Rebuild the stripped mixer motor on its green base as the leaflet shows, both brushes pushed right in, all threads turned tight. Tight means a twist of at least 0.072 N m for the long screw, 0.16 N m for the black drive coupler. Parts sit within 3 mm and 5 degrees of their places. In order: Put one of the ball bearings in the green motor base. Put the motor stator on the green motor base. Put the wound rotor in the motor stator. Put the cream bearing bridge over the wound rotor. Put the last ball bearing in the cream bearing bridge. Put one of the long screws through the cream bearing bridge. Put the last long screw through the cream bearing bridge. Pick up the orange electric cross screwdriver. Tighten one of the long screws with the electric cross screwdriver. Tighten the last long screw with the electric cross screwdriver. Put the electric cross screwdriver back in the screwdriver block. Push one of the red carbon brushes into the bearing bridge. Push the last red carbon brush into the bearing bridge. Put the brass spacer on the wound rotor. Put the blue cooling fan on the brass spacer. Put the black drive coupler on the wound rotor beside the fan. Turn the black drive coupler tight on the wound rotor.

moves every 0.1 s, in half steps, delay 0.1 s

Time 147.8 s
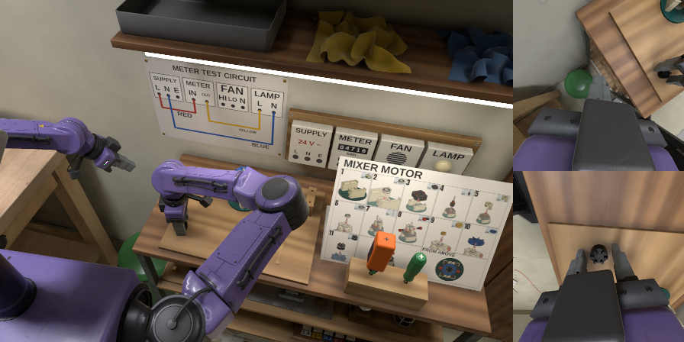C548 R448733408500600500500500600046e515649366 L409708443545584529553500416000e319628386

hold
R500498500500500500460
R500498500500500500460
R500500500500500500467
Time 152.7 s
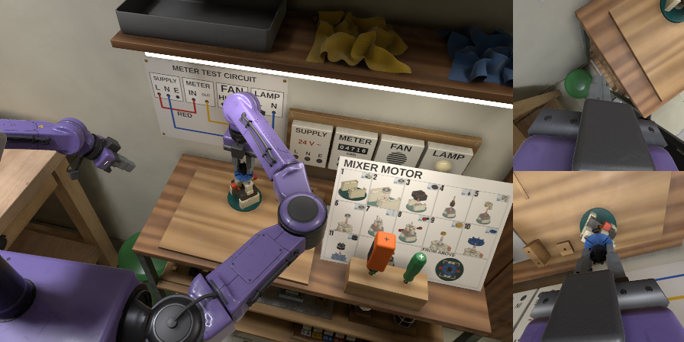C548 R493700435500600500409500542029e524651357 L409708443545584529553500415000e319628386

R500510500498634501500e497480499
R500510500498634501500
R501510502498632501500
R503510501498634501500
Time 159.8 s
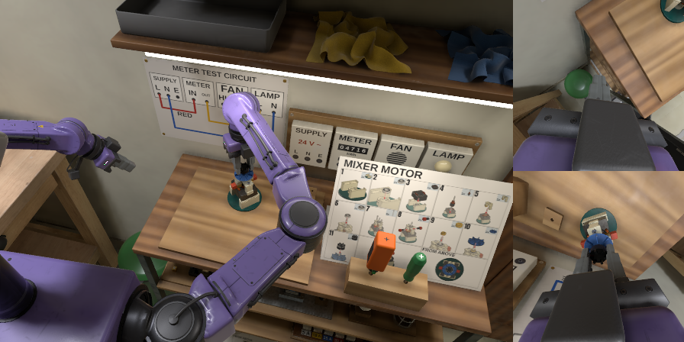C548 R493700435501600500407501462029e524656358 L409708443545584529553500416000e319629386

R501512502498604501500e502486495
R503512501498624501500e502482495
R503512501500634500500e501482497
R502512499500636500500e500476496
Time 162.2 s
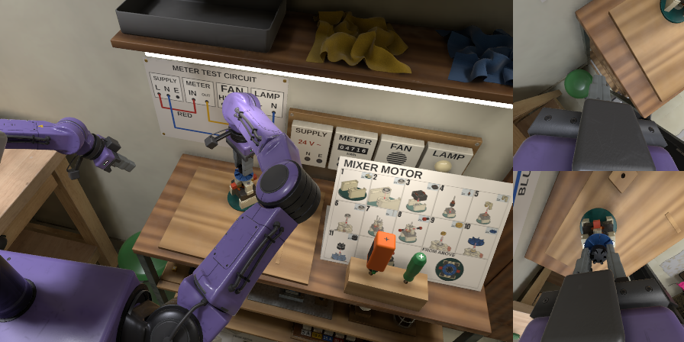C548 R493701435500600500550500413029e516628356 L409708443545584529553500415000e319628386

R502510499498612501500e475474502
R502510499498580501500e482482504
R503510501498546501500
hold
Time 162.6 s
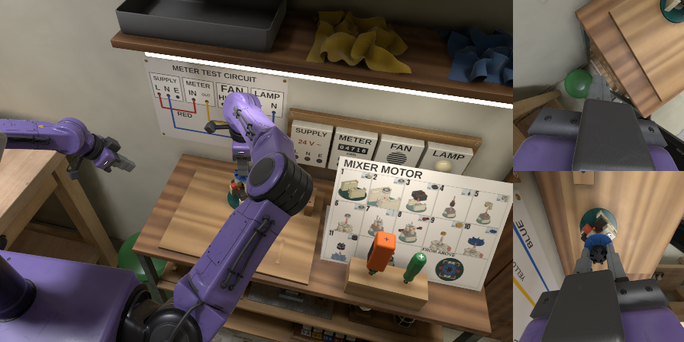C548 R493701435500600500492500400029e512624356 L409708443545584529553500416000e319628386

hold
hold
hold
R500504500499502498511
R500500500499496498500
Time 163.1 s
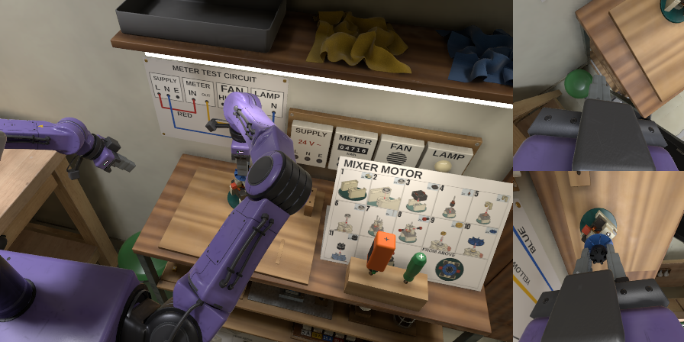C548 R493701435500600500487500401029e511623357 L409708443545584529553500416000e319628386

R500496500500474500500
R499494498500446500500
R499496498500412500500e523526498
R500498500500386500500
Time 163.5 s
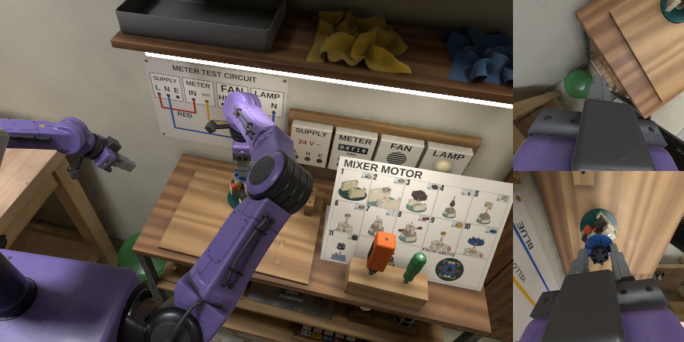C548 R493701435500600500500500400040e512623356 L409708443545585529553500415000e319628386

R503500501500372500500
R503502501500368500500e526536499
R500502500500366500500
R499500498500366500500
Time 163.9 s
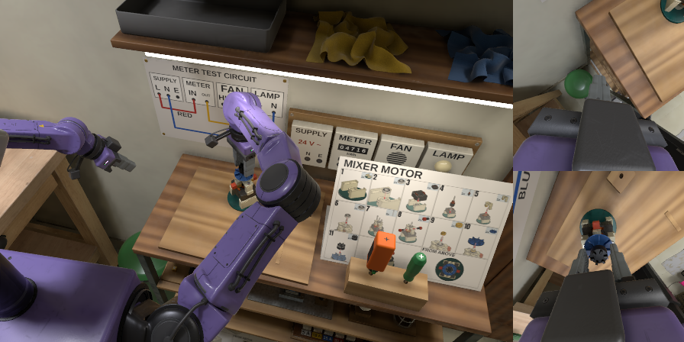C548 R493701435500600500564500423040e516629356 L409708443545585529553500415000e319628386

R499500498500366500500e520534500
R500500500498366501500
R500500500498366501500
R500500500500366500500e514534502
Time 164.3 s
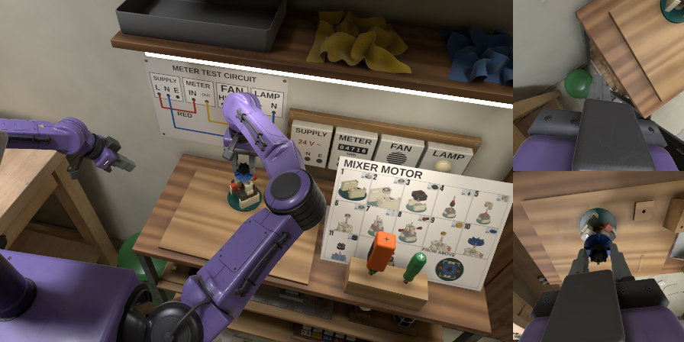C548 R493701435500600500600500492040e520634356 L409708443545584529553500416000e319628386

R498500501500366500500
R500500500500366500500
R500500500500366500500e510530502
R500502500500364500500
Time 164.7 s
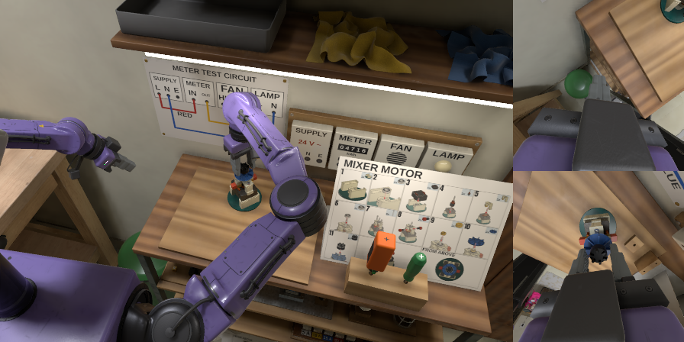C548 R493700435500600500576500565040e521640357 L409708443545584529553500416000e319628386

R500502500500364500500
R500500500500366500500e507530501
R500498500500366500500
R499500498500366500500
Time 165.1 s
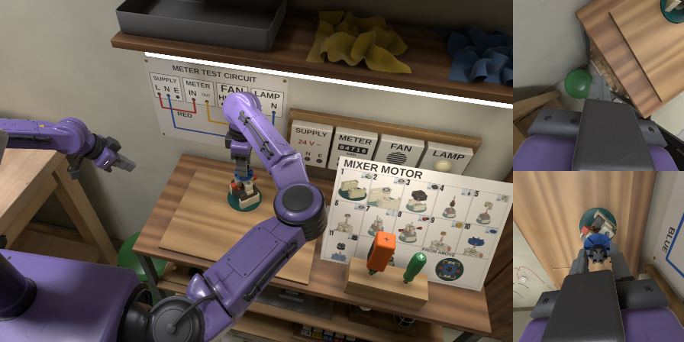C548 R493701435500600500507500600040e523644357 L409708443545584529553500416000e319628386

R500500500500366500500e505532502
R500502500500366500500
R500500500501366502500
R500500500500366500500
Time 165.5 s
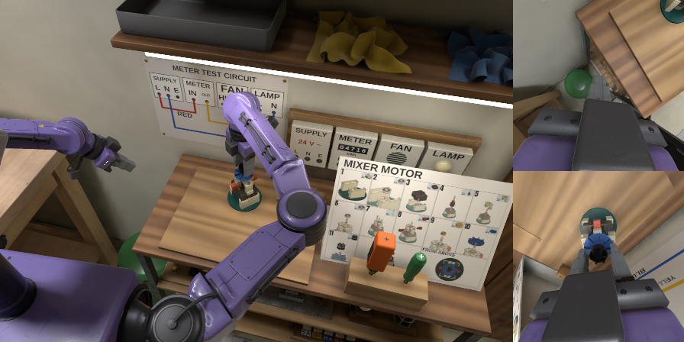C548 R493700435500600500434500575040e524649357 L409708443545584529553500416000e319628386

R500500500500366500500e500528504
R499500498500368500500
R500500500500382500500
R500500500500404500500
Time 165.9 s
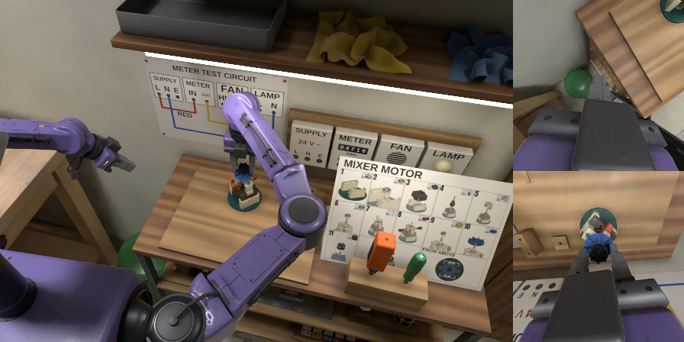C548 R493701435500600500400500506040e524654358 L409708443545585529553500416000e319628386

R502500499500440500500
hold
hold
R500500500500498500500
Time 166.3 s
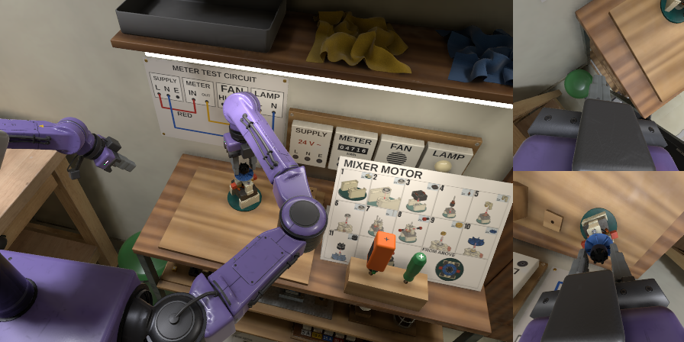C548 R493701435500600500407500463040e524656358 L409708443545585529553500416000e319629386

hold
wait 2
R499500498500500500460
hold
hold
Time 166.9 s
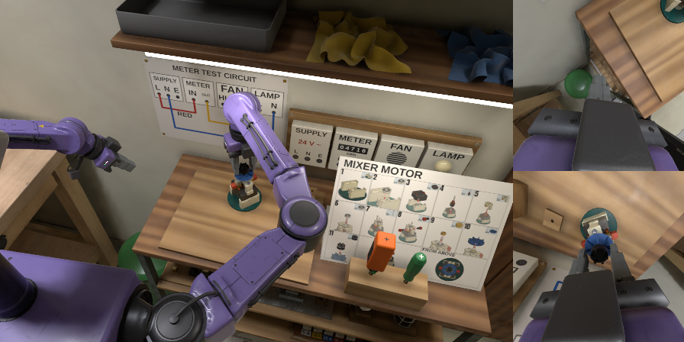C548 R493701435500600500407500462037e524656358 L409708443545584529553500416000e319629386

R500500500
R500504500
R500510500
R500512500500514500500e502512499
R500512500500540500500 Le496504502
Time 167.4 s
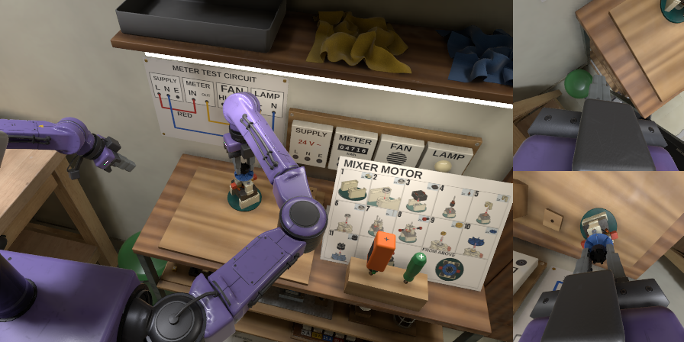C548 R493701435500600500407500462029e524656358 L409708443545584529553500415000e319628386

R500512500498574501500
R501512502498604501500
R501512502498622501500
R500512500500632500500
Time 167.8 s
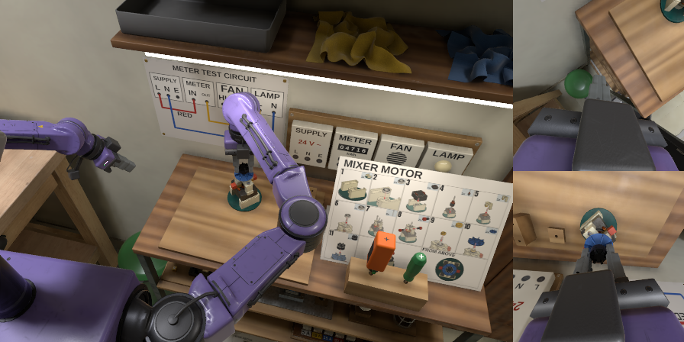C548 R493701435501600500400501505029e524655358 L409708443545584529553500415000e319629386

R500512500500636500500e500476496
R500512500500636500500e500482496
R503512501499636503500e499482498
R503512501498636501500e498480496
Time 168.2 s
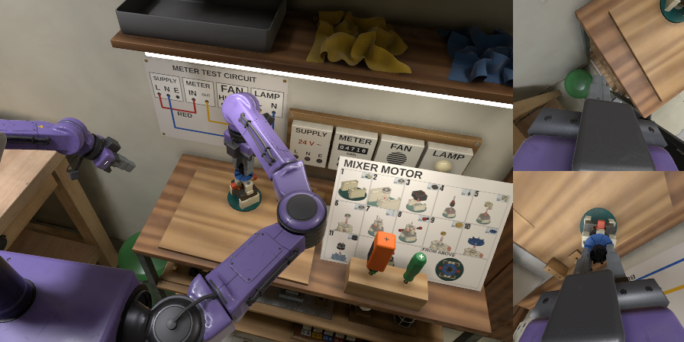C548 R493701435501600500432500574029e524650357 L409708443545584529553500415000e319629386

R501512502500636500500e497476497
R501512502500636500500e497476497
R501512502500636500500e495474498
R503512501500638500500e495474498
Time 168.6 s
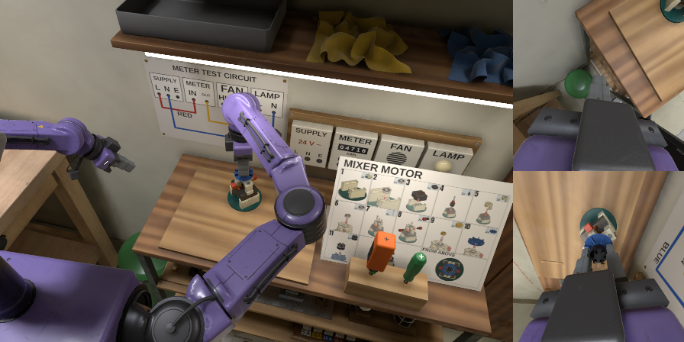C548 R493701435500600500505500600029e523646357 L409708443545584529553500415000e319629386

R501512502500638500500e493474499
R503512501500636500500e493476499
R503512501498636501500e491476500
R503512501498636501500e489474500
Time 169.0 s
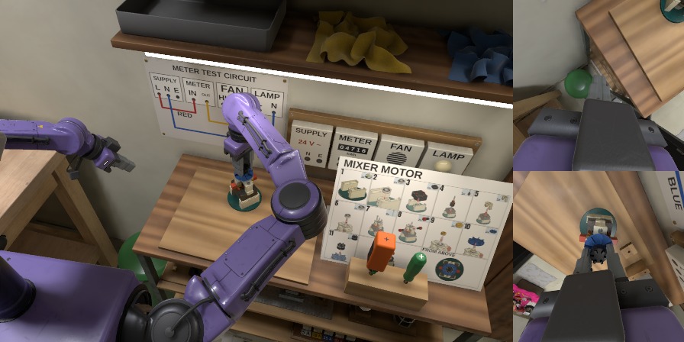C548 R493701435500600500575500566029e522641357 L409708443545584529553500416000e319629386

R503512501498636501500e489474500
R500512500499636498500e487472501
R502512499499636498500e487472499
R502512499500636500500e485470500
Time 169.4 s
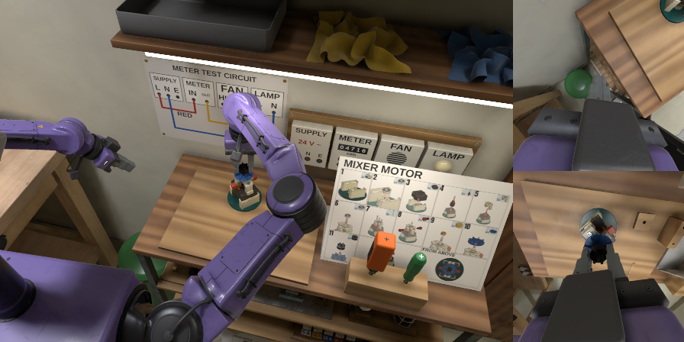C548 R493701435500600500600500494029e520636356 L409708443545584529553500416000e319629386

R503512501498636501500e482470499
R503512501498636501500e481472502
R503512501498636501500e477470503
R502512499498636501500e477468502
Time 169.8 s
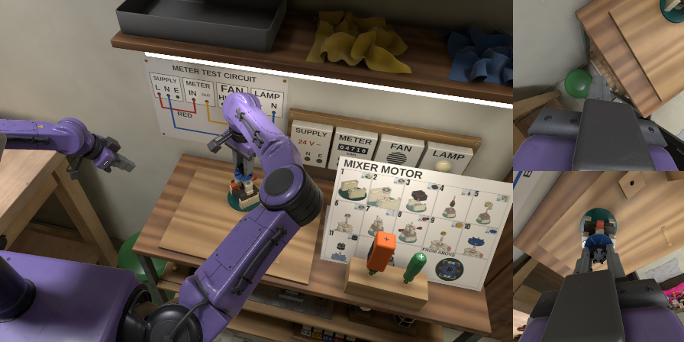C548 R493701435500600500566500425029e517631356 L409708443545584529553500416000e319629386

R502512499500628500500e477470502
R502512499500610500500e477474503
R500512500497580499500e482484504
R502512499498546501500
